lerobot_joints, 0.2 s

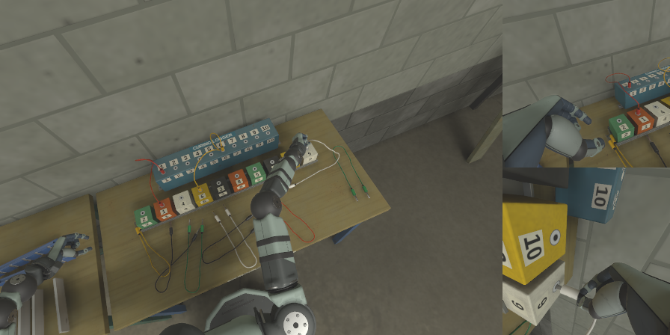R joints 102 7 -44 61 -1 5 -15, 636 -579 918, 1 -78 -63, 100 0 1, 0, tips 8 37 103, 14 47 103, 6 38 53, -8 36 47. L joints 143 77 56 108 53 -13 -31, 503 306 1080, 8 -57 -81, -99 -14 0, 16, tips 13 -19 104, 12 -59 105, 5 -36 62, -8 -34 55. Torso joints 705. Base. Camera 121 -171 1915, 45 -12 -89, -37 -93 -6
{"right_j1.pos": 102.0, "right_j2.pos": 6.6, "right_j3.pos": -43.9, "right_j4.pos": 61.1, "right_j5.pos": -0.9, "right_j6.pos": 5.0, "right_j7.pos": -14.8, "right_grip.pos": 0, "right_thumb_x.pos": 8.1, "right_thumb_y.pos": 36.6, "right_thumb_z.pos": 102.6, "right_index_x.pos": 13.7, "right_index_y.pos": 46.8, "right_index_z.pos": 103.2, "right_middle_x.pos": 5.5, "right_middle_y.pos": 38.0, "right_middle_z.pos": 52.7, "right_ring_x.pos": -8.4, "right_ring_y.pos": 36.3, "right_ring_z.pos": 47.1, "left_j1.pos": 143.2, "left_j2.pos": 76.7, "left_j3.pos": 55.9, "left_j4.pos": 107.8, "left_j5.pos": 53.4, "left_j6.pos": -13.1, "left_j7.pos": -30.9, "left_grip.pos": 20, "left_thumb_x.pos": 12.6, "left_thumb_y.pos": -19.5, "left_thumb_z.pos": 104.5, "left_index_x.pos": 12.4, "left_index_y.pos": -59.4, "left_index_z.pos": 105.4, "left_middle_x.pos": 5.3, "left_middle_y.pos": -36.5, "left_middle_z.pos": 62.1, "left_ring_x.pos": -8.3, "left_ring_y.pos": -34.0, "left_ring_z.pos": 55.3, "t1.pos": 704.6, "forward.pos": 0.0, "left.pos": 0.0, "turn_left.pos": 0.0}

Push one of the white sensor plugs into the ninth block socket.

{"right_j1.pos": 98.6, "right_j2.pos": 7.8, "right_j3.pos": -42.6, "right_j4.pos": 58.3, "right_j5.pos": -0.9, "right_j6.pos": 4.2, "right_j7.pos": -14.1, "right_grip.pos": 0, "right_thumb_x.pos": 15.2, "right_thumb_y.pos": 52.9, "right_thumb_z.pos": 95.7, "right_index_x.pos": 16.8, "right_index_y.pos": 33.9, "right_index_z.pos": 97.7, "right_middle_x.pos": 5.5, "right_middle_y.pos": 38.1, "right_middle_z.pos": 52.6, "right_ring_x.pos": -8.4, "right_ring_y.pos": 36.0, "right_ring_z.pos": 47.2, "left_j1.pos": 142.8, "left_j2.pos": 75.8, "left_j3.pos": 55.9, "left_j4.pos": 107.3, "left_j5.pos": 53.0, "left_j6.pos": -13.1, "left_j7.pos": -30.5, "left_grip.pos": 19, "left_thumb_x.pos": 12.4, "left_thumb_y.pos": -19.3, "left_thumb_z.pos": 104.5, "left_index_x.pos": 12.3, "left_index_y.pos": -59.0, "left_index_z.pos": 105.3, "left_middle_x.pos": 5.3, "left_middle_y.pos": -36.8, "left_middle_z.pos": 62.0, "left_ring_x.pos": -8.3, "left_ring_y.pos": -34.0, "left_ring_z.pos": 55.4, "t1.pos": 703.4, "forward.pos": 0.0, "left.pos": 0.1, "turn_left.pos": 0.0}
